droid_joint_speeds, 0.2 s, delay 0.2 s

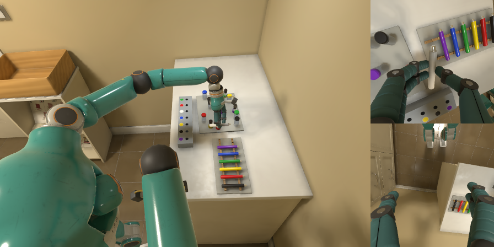R joints 117 58 -71 122 115 -91 1, 336 -79 1079, 0 0 -100, 0 100 0, 126, tips 0 -75 146, 12 74 147, -12 74 147. L joints 75 59 -48 63 92 -86 75, 601 320 909, 7 -27 -96, -53 -82 20, 9, tips 0 13 145, 12 -13 146, -12 -13 146. Torso joints 461. Base. Camera 367 -309 1670, 8 66 -75, 98 -20 -7

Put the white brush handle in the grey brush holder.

[0.00, 0.00, 0.00, 0.00, 0.00, 0.00, 0.00, 0.00, 0.000, 0.000, 0.000, 0.000, 0.000, 0.000, 0.000, 0.000, 0.000, -0.70, 0.31, 0.65, 0.00, 0.77, 0.13, -1.43, 1.00, 0.000, 0.000, 0.000, 0.000, 0.000, 0.000, 0.000, 0.000, 0.000, 0.000, 0.000, 0.000, 0.00]
